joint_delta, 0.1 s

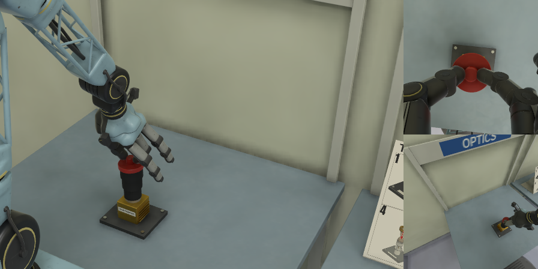R joints -5 2 -4 140 11 17 78, 538 22 206, 36 6 -93, 6 -100 -4, 15, tips 0 -20 175, 30 96 176, 0 18 177, -30 96 176. Torso joints 510. Base. Camera -512 -731 1063, 75 39 -53, 47 -88 2

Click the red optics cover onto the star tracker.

R501507501503510490490485t500520491i500500500m500469485r500500500 B500500500
